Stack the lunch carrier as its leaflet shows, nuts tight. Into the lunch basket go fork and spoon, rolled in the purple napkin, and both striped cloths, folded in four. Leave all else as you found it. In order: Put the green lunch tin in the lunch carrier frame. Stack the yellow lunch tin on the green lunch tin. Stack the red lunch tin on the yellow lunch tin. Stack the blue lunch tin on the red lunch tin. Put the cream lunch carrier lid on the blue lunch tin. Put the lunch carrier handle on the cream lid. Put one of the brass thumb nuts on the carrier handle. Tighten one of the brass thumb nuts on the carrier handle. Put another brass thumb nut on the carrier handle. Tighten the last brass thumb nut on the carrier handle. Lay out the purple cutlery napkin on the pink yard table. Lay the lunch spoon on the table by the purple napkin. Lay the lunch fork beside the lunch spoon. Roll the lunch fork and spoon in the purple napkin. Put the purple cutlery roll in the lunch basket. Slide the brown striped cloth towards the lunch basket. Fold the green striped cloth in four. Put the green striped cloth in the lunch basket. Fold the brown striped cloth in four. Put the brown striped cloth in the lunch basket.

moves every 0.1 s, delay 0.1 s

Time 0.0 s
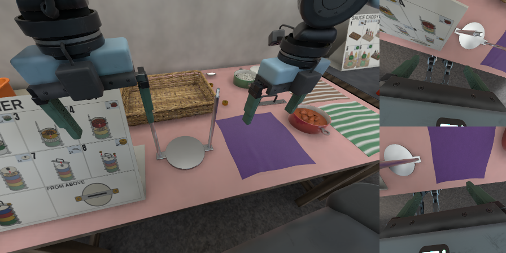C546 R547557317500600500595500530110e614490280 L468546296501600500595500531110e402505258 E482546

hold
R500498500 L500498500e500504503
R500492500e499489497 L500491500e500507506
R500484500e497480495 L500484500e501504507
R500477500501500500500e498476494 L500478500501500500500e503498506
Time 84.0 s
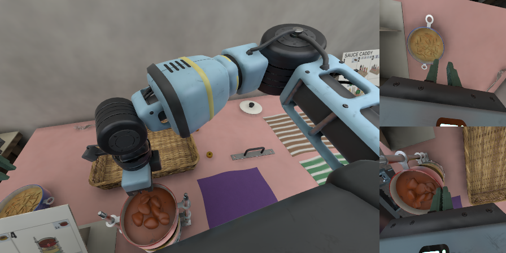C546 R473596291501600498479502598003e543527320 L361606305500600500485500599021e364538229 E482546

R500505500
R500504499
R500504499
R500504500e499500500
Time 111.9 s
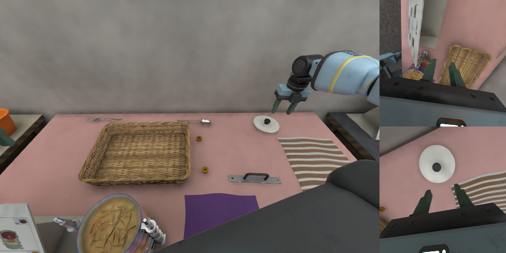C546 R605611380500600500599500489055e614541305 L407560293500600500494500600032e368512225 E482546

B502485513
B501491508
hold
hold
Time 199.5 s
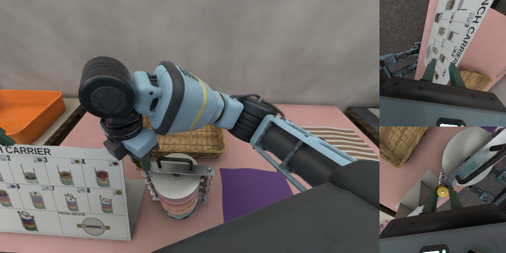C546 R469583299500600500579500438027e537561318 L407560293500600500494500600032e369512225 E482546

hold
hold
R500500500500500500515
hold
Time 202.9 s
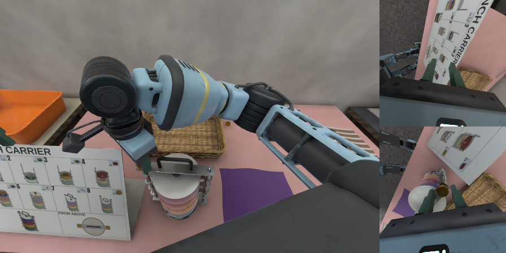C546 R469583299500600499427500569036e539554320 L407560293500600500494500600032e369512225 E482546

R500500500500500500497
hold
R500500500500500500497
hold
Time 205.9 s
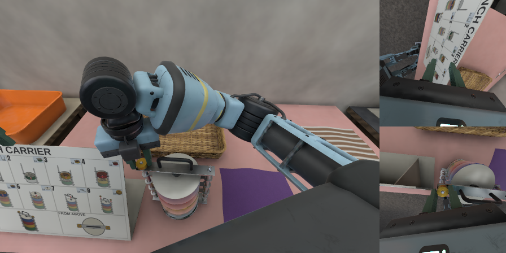C546 R469583299499600500598501519027e537561318 L407560293500600500494500600032e369512225 E482546

R500500500500539500500
R500500500499539500500
R500500500499540500500
R500500500500540500500
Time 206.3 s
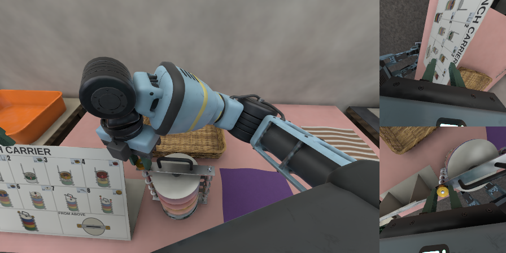C546 R469583299500600500592500461027e537561317 L407560293500600500494500600032e369512225 E482546

R500500500500530500500
R500500500500514500500
hold
R500500500500500500497
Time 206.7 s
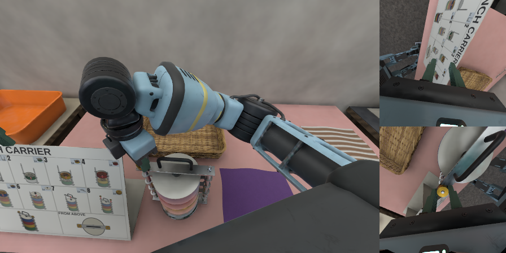C546 R469583299500600500573500431027e537561317 L407560293500600500494500600032e369512225 E482546

hold
hold
hold
R500500500500500500515
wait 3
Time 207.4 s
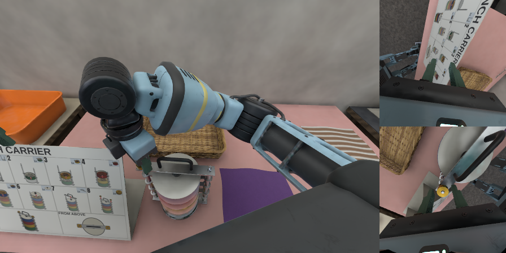C546 R469583299500600500573500431042e537561317 L407560293500600500494500600032e369512225 E482546

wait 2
R500500500500489500500
R500500500500469500500
R500500500500455500500
R500500500501451500500
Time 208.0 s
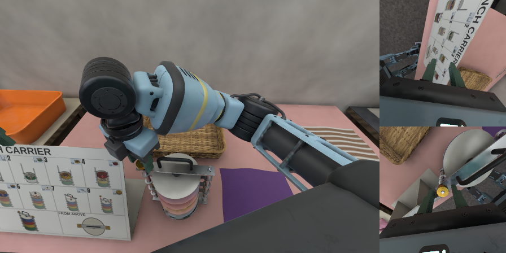C546 R469583299500600500590500456042e537560318 L407560293500600500494500600032e369512225 E482546

R500500500501451500500
R500500500500451500500
R499500500500451500500
R499500500500451500500
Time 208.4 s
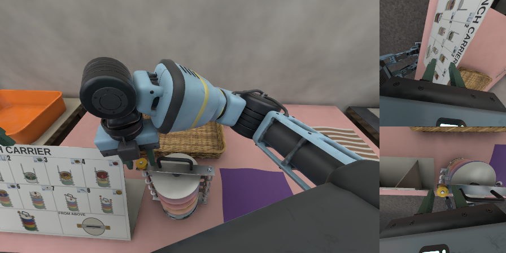C546 R469583299499600500596501529042e538558319 L407560293500600500494500600032e369512225 E482546

R500500499500451500500
R501500499500450500500
R500500500500450501500
R500500501500451501500
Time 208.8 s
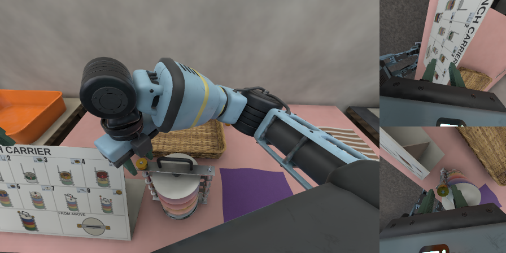C546 R469583299499600499550501587042e539557319 L407560293500600500494500600032e369512225 E482546

R500500501501451500500
R500500500501451500500
R500500499500451500500
R500500500500451500500
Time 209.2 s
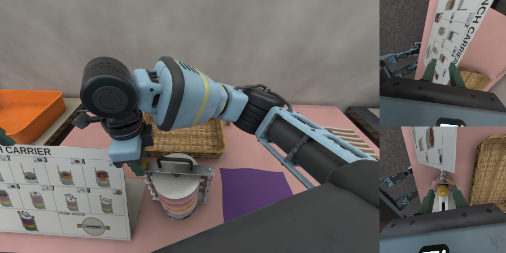C546 R469583299499600499478501598042e539555319 L407560293500600500494500600032e369512225 E482546

R500500500501452500500
R500500500500466500500
R500500500500485500500
hold
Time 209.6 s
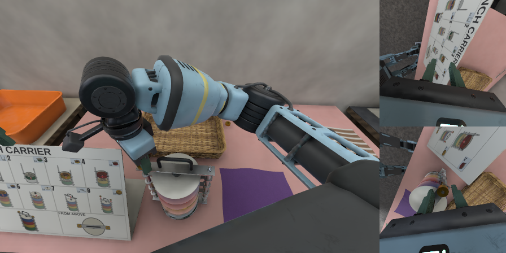C546 R469583299500600499428501569042e539554320 L407560293500600500494500600032e369512225 E482546

hold
hold
R500500500500500500497
hold
R500500500500501500497
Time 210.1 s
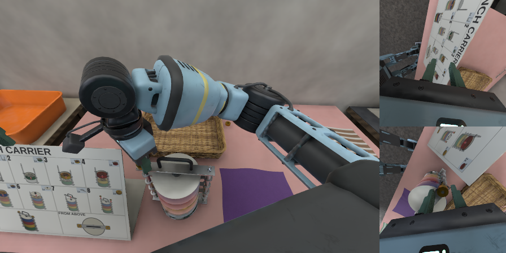C546 R469583299500600499427501568039e539554320 L407560293500600500494500600032e369512225 E482546

hold
R500500500500500500497
hold
R500500500500500500497
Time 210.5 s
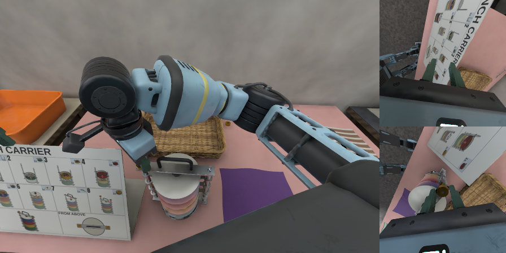C546 R469583299500600499427501569033e539554320 L407560293500600500494500600032e369512225 E482546

hold
R500500500500500500497
hold
R500500500500500500497
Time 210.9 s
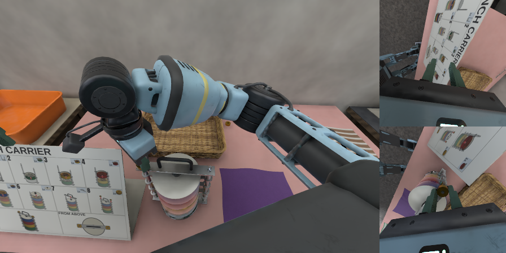C546 R469583299500600499428501569027e539554320 L407560293500600500494500600032e369512225 E482546

hold
R500500500500500500497
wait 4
R500500500500505500500
R500500500500520500500
R500500500500533500500
R500500500499538500500
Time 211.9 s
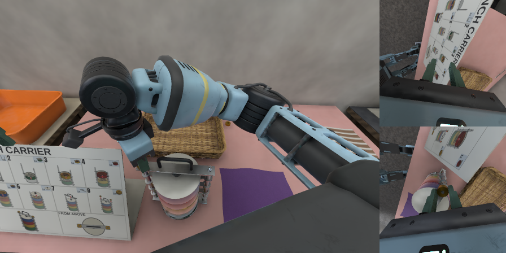C546 R469583299500600499443501582028e539554319 L407560293500600500494500600032e369512225 E482546

R500500500499539500500
R501500500500540500497
R501500500500539500497
R500500500500498500500
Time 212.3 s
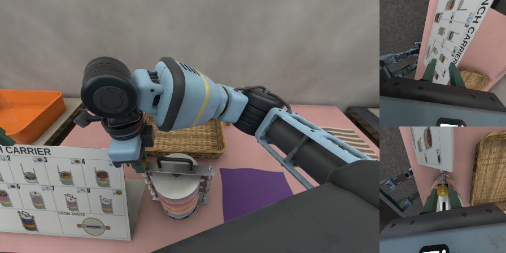C546 R469583299499600500498500600027e539556319 L407560293500600500494500600032e369512225 E482546

R499500500500482500507
R499500500500493500507
R500500500500500500507
hold
R500500500500500500516
hold
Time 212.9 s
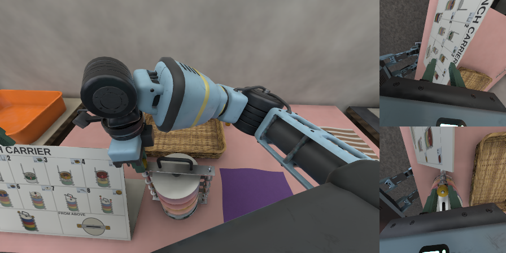C546 R469583299499600499489500599026e539556319 L407560293500600500494500600032e369512225 E482546

hold
hold
hold
R500500500500494500500
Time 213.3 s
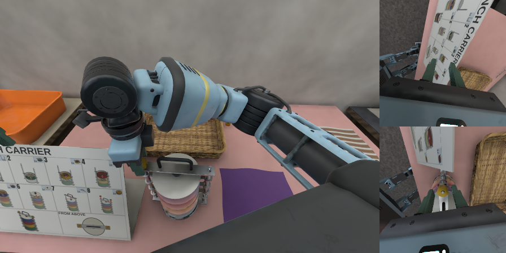C546 R469583299499600499489500599042e539556319 L407560293500600500494500600032e369512225 E482546

R500500500500475500500
R500500500500458500500
R500500500501451500500
R500500500501450500500
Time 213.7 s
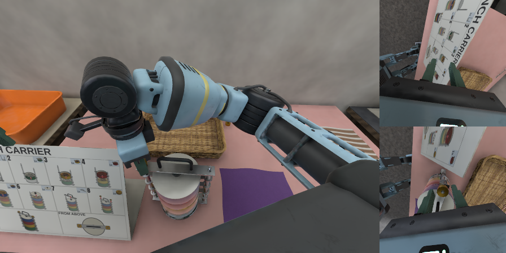C546 R469583299499600499448501585042e539556319 L407560293500600500494500600032e369512225 E482546

R500500500500450500500
R500500500500465500500
R501500500500485501500
hold
